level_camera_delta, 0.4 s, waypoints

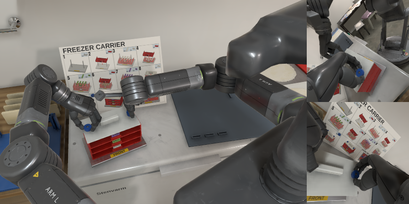R -83 646 622, 0 100 1, -13 -1 99, 17, tips 11 29 124, 24 63 125, 6 60 124, -10 43 56, -22 42 51. L -228 645 550, 2 100 0, -100 2 4, 20, tips 17 -28 125, 24 -64 126, 5 -61 125, -10 -43 56, -22 -42 51. Base. Camera 782, 0 69 72, 100 0 0

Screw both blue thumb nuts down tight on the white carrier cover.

R499499500500500500485t513519494i498489496m500496498r500500500l500500500 L500500499500500501508t500503500i500496500m500496500r500500500l501501501 B500500500
